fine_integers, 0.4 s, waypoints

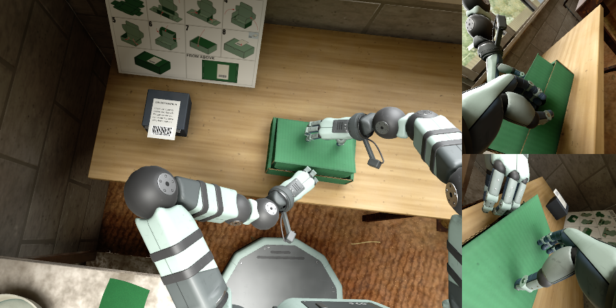R 511 -28 108, 1 0 -100, 16 99 0, 70, tips 13 -2 105, 17 81 106, 4 80 105, -10 81 102. L 395 21 82, 23 -25 -94, -60 72 -34, 20, tips 12 -23 104, 18 -56 105, 3 -55 105, -10 -56 102. Base. Camera 252 225 1040, 22 -1 -97, 2 -100 1
51130,-2830,10794,2579,31198,12,7010,1265,-194,10472,1690,8142,10558,355,8009,10487,-1035,8095,10189,39477,2117,8231,-10195,27953,-4840,1974,1219,-2313,10431,1775,-5571,10496,303,-5523,10482,-1048,-5565,10234,0,0,0

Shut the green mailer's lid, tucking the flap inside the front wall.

50927,-2777,10190,2712,31212,3,6733,1593,-11,10516,1903,7888,10538,334,7977,10487,-1030,8135,10187,39434,2677,9080,-10209,27955,-4851,1951,1231,-2295,10434,1772,-5577,10494,299,-5528,10487,-1147,-5862,10232,-2,5,2
